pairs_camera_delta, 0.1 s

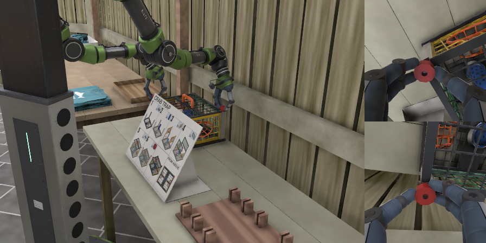R 187 -68 1817, -2 91 41, -63 -33 70, 19, tips 0 -20 144, 12 14 146, -12 18 146. L -134 -127 1962, -2 92 38, 100 6 -8, 20, tips 0 19 145, 12 -17 146, -12 -18 146. Base. Camera 1582, 0 -92 -38

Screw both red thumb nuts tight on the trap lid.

R: position x=+1 y=-2 z=-1 rotation rx=-0.6 ry=+33.8 rz=+13.8 grip=-15 thumb thumb_x=+0 thumb_y=+20 thumb_z=-8 index index_x=+0 index_y=-17 index_z=-8 middle middle_x=+0 middle_y=-17 middle_z=-7 | L: position x=+0 y=-1 z=+0 rotation rx=+0.0 ry=+9.0 rz=+3.8 grip=-15 thumb thumb_x=+0 thumb_y=-19 thumb_z=-8 index index_x=+0 index_y=+16 index_z=-7 middle middle_x=+0 middle_y=+15 middle_z=-5 | base forward=+0 left=+0 turn_left=+0.0
